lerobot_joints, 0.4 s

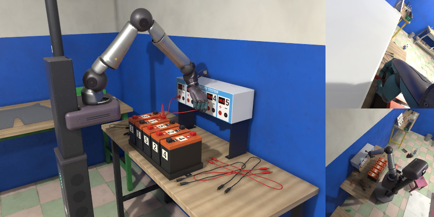R joints 34 41 25 96 122 -51 -62, 537 -198 1047, 7 18 -98, -4 -98 -18, 0, tips 17 36 107, 19 56 109, 7 45 63, -10 43 56, -22 42 51. Torso joints 829. Base. Camera -305 -1214 1502, 49 81 -32, 85 -52 -2
{"j1.pos": 33.7, "j2.pos": 41.3, "j3.pos": 25.1, "j4.pos": 96.4, "j5.pos": 122.3, "j6.pos": -51.4, "j7.pos": -61.7, "grip.pos": 0, "thumb_x.pos": 17.2, "thumb_y.pos": 36.1, "thumb_z.pos": 106.5, "index_x.pos": 18.6, "index_y.pos": 55.7, "index_z.pos": 109.3, "middle_x.pos": 6.7, "middle_y.pos": 44.9, "middle_z.pos": 62.9, "ring_x.pos": -10.1, "ring_y.pos": 43.4, "ring_z.pos": 55.7, "little_x.pos": -21.8, "little_y.pos": 41.7, "little_z.pos": 51.1, "t1.pos": 828.9, "forward.pos": 0.0, "left.pos": 0.0, "turn_left.pos": 0.0}

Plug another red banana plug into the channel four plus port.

{"j1.pos": 33.0, "j2.pos": 43.1, "j3.pos": 25.3, "j4.pos": 93.0, "j5.pos": 122.6, "j6.pos": -52.7, "j7.pos": -62.8, "grip.pos": 0, "thumb_x.pos": 21.4, "thumb_y.pos": 61.5, "thumb_z.pos": 88.3, "index_x.pos": 24.5, "index_y.pos": 30.6, "index_z.pos": 89.0, "middle_x.pos": 6.7, "middle_y.pos": 45.0, "middle_z.pos": 63.0, "ring_x.pos": -10.3, "ring_y.pos": 43.7, "ring_z.pos": 55.5, "little_x.pos": -21.1, "little_y.pos": 40.8, "little_z.pos": 51.8, "t1.pos": 828.9, "forward.pos": -0.1, "left.pos": 0.0, "turn_left.pos": 0.0}
